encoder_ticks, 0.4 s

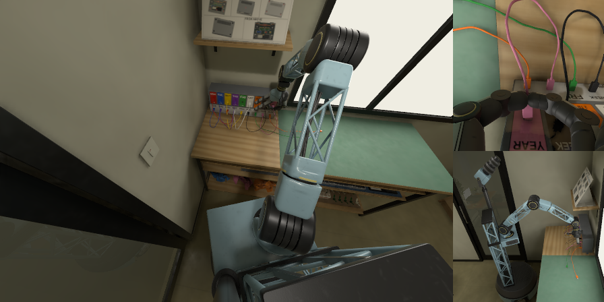R joints 31 46 10 83 -6 45 -90, 797 -322 909, 12 -1 -99, 34 94 3, 0, tips 0 -13 158, 30 126 156, 0 8 160, -30 126 155. Torso joints 484. Base. Camera 10 188 1625, 56 -12 -82, -21 -98 0
2397,2573,2159,2996,1975,2555,1023,0,0,-13,158,30,126,156,0,8,160,-30,126,155,484,0,0,2048

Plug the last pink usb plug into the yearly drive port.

2393,2577,2159,2987,1975,2559,1025,0,0,-7,155,30,126,156,0,-2,154,-30,126,156,484,0,0,2048
